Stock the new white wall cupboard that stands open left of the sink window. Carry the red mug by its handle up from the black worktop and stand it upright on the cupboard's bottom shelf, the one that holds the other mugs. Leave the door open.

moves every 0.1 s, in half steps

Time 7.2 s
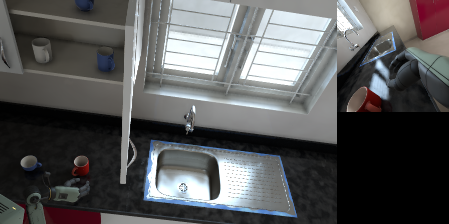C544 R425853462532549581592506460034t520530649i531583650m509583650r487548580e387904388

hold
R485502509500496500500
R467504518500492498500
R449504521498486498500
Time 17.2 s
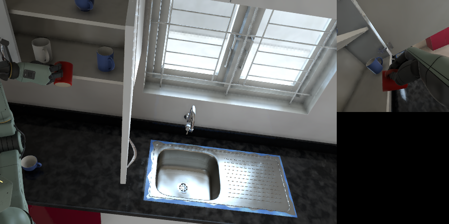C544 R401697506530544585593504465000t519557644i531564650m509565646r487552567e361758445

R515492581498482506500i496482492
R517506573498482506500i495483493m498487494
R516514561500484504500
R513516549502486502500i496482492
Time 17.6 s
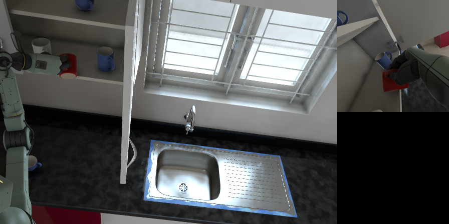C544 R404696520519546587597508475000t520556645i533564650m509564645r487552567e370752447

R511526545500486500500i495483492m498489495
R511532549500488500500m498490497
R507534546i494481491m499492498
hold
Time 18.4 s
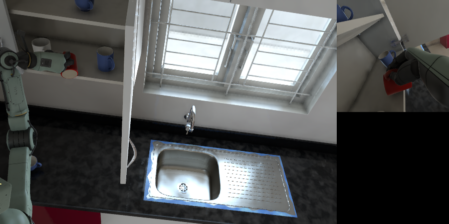C544 R405696524515546587598506480000t521556645i535562649m508561641r487552567e374752448

R501508516
R501490512504496504500
R501474508506494504500
R504470502512490503500
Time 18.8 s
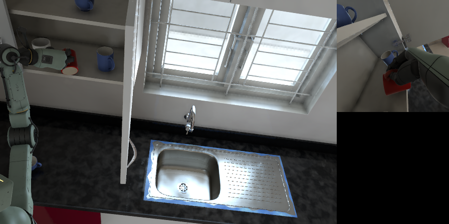C544 R405693526511546588598508483000t520556645i535562649m508560642r487552567e375748447

R504470498518484507500
R504478506521480509500
R505488516518480507500
R504496526518480507500
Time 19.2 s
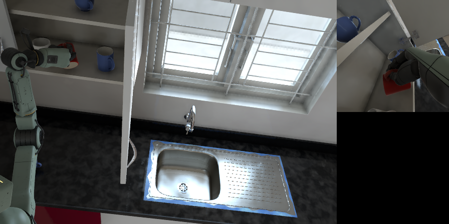C544 R406688529496533594599515499000t520556645i535562649m508560642r487552567e380751449

R502496528518480507500
R500494530516482507500
R500496534512486505500
R498498530508490503500
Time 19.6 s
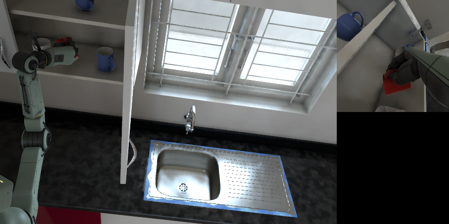C544 R405687536483522596597519513000t520556645i535562649m508560642r487552567e386755450

R498500524m499494499
R499500514
R500498502502500500500
hold
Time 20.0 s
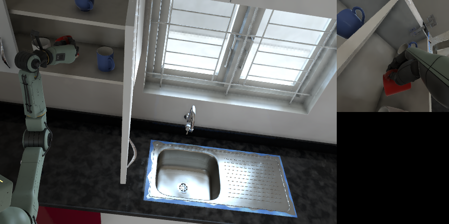C544 R405688539481521596597519515000t520556645i535562649m507560642r487552567e388755450

hold
hold
hold
R499500512
R500502526
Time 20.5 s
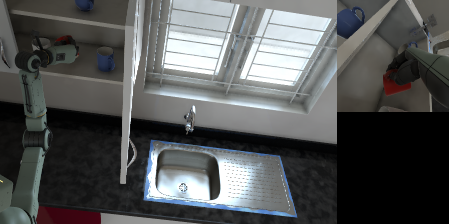C544 R405688540481521596597519515000t520556645i535562649m507560642r487552567e388755450

R502504536
R503508538
R502512532
R502514526
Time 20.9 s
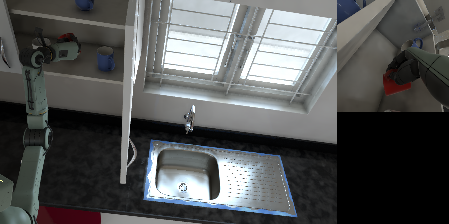C544 R405690549481521596597519515000t520556645i535562649m507560642r487552567e388753450

R501516520
R501518512
R500516506
R500512500
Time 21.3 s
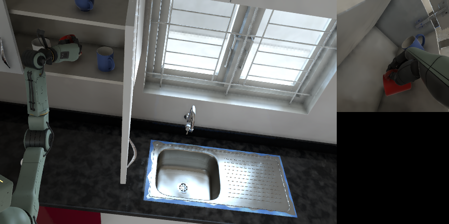C544 R405694552481521596597519515000t520556645i535562649m507560642r487552567e389756451

R500506498
Rt505529484i492484492m499493498
hold
hold
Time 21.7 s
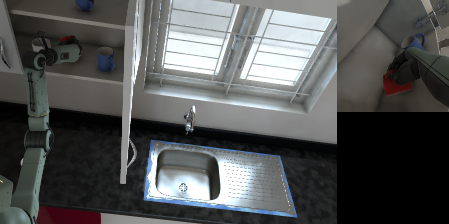C544 R405695552482520596597519515000t519556645i532563649m506560642r487552567e389757451

R505502490498500500500t506526487i495484493m500494499
R513504481494500498500t505520491i496488495m501497501
R518506475494500496500t504513495i497491496m501500502r500500499
R520506473494500496500t503508498i498493498m501503503
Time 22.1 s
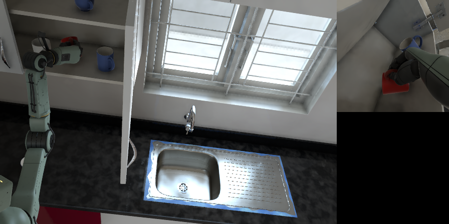C544 R407695549482523596597518514000t520555645i531564650m507560643r487552567e390758451

R520508475494500496500t501505498i499494498m500504502
R518510475494500496500t501504499i499495498m500504502
R516514475492500495500t500503499m500503502r500500501
R516514477492500495500t500502500i499496499m501506504
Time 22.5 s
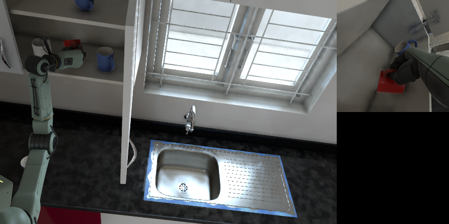C544 R411698543482528594598516514000t520555646i531564650m507562645r487552567e392761452

R516514477494500496500t500501500
R517516479494500496500t500500501i499496499
R515518479494500494500t500501500
R513520479494500494500t500501500
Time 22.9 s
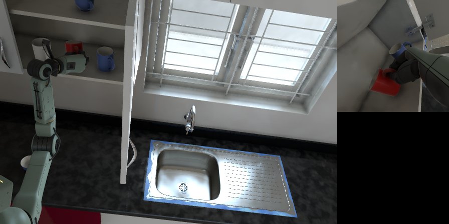C544 R415702538483533593598513513000t520553647i531565650m508568648r487552567e395765452

R511522483494500496500i499497499m500499500
R513524485492500497500
R511522487492500497500r500499501
R509518491494502496500t501500500
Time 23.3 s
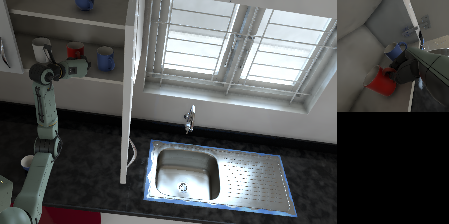C544 R417707534484537591599511513000t518553647i531564650m508570650r487552568e396769452

R504510496t502499500r500499502
Rt502500500i500498500m499496498r500499502
R500500500t502501500
hold
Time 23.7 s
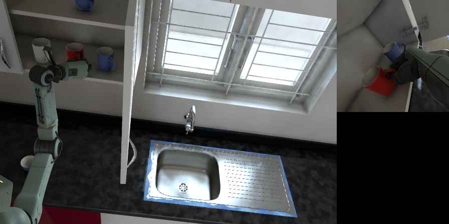C544 R418708534485539591599510512000t518552647i532564651m508570650r487550570e396770452

Ri500499500m500497499
Rt500501500i500500499m500499500
Rt500500499i500501500m500501500
Rt500499500
Rt500498500i500501500m500501499
Ri500501500m500501500
R500500500t500496500i500504500m500503500
